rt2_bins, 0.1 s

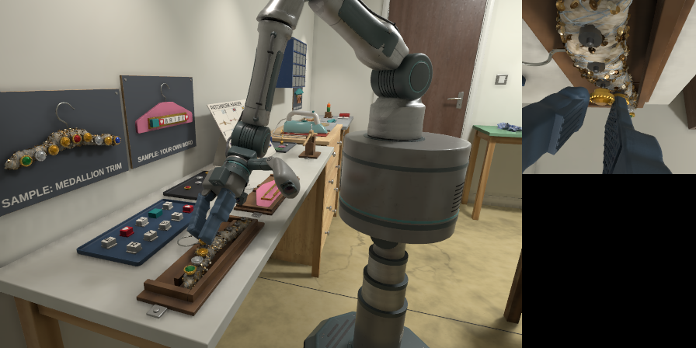R 165 632 63, -19 75 -64, -98 -9 19, 19. Base. Camera -269 975 350, 62 -73 -29, -76 -65 0

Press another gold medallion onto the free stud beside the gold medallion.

0 128 128 125 128 128 128 255 128 128 128
